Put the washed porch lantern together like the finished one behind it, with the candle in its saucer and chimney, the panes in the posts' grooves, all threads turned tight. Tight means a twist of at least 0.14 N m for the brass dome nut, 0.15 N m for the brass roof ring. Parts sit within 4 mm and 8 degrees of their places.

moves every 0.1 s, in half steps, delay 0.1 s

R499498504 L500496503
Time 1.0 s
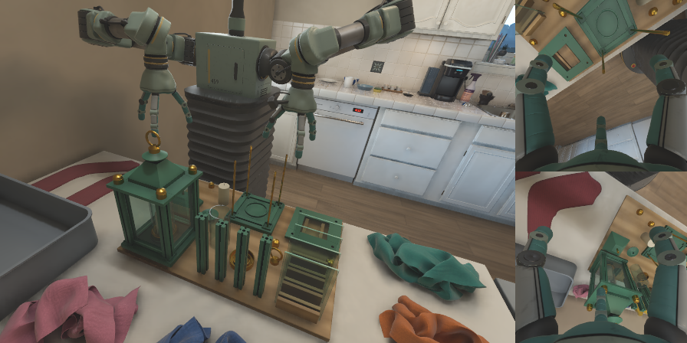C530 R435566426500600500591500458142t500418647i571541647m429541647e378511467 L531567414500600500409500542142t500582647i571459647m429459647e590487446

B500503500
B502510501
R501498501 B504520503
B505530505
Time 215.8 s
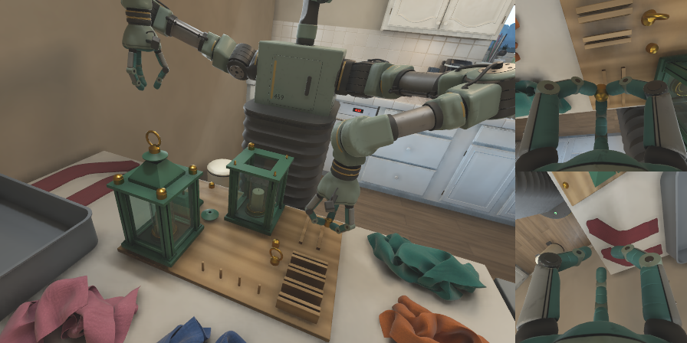C530 R423542437500600500402500478034t500475646i522513646m478513646e402497503 L552600371500600500402500481016t500517632i513492632m486492632e618515376

L462428574500384500500
L461428575500384500500
L461428575500384500500
L461428575501384501500
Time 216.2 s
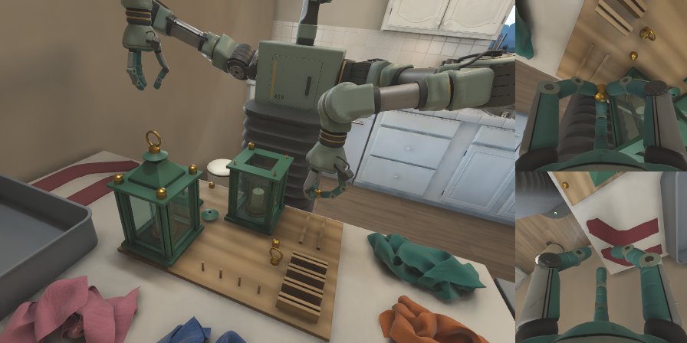C530 R423542437500600500402500478034t500475646i522513646m478513646e402497503 L546589382500600500432499426016t500517632i513492632m486492632e614512375

L461428575503384500500
L461428575503384500500
L461426575501384499500e437472494
L462428574500384500500e431470499
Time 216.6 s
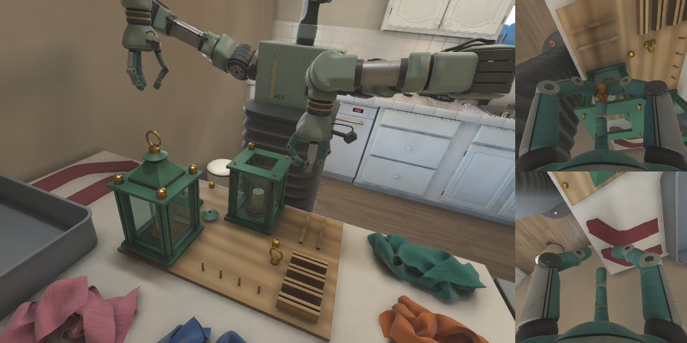C530 R423542437500600500402500478034t500475646i522513646m478513646e402497503 L537574398500600500507500400016t500517632i513492632m486492632e603507374

L466440564500384500500e439476498
L473456556500388500500
L474482552503406500500
L475506551503432500500
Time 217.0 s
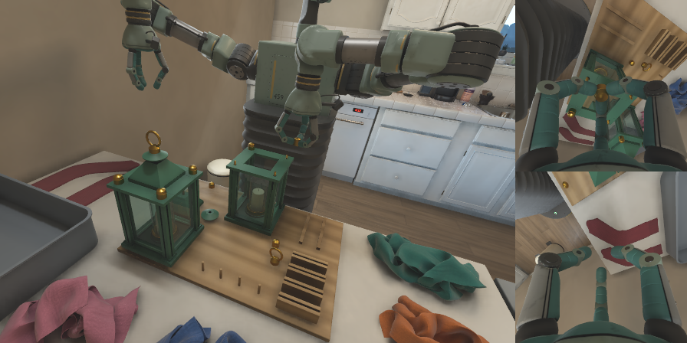C530 R423542437500600500402500478034t500475646i522513646m478513646e402496503 L531566409500600499569500427016t500517632i513492632m486492632e592504374

L482532538501460501500
L491542522
L499534510500496500500
hold
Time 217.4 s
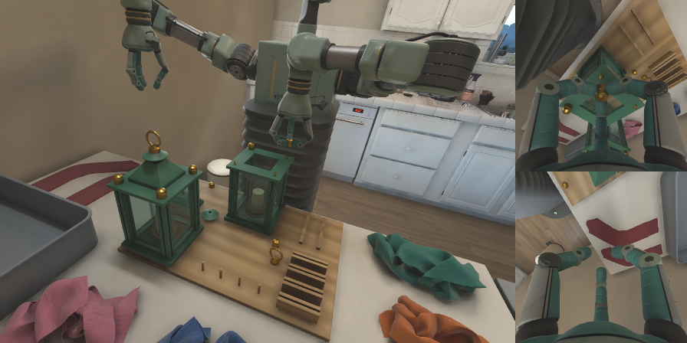C530 R423543437500600500402500478034t500475646i522513646m478513646e402496503 L529572413500600500580500440016t500517632i513492632m486492632e585509372

hold
hold
hold
L503508500
L503518500
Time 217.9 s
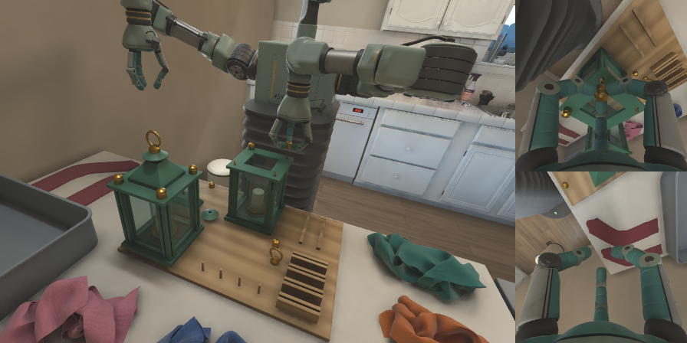C530 R423542437500600500402500478034t500475646i522513646m478513646e402496503 L529573413500600500580500440016t500517632i513492632m486492632e585510372

L504524498
L503522500
L504518501t500496497i494503497m506504496
L503514503
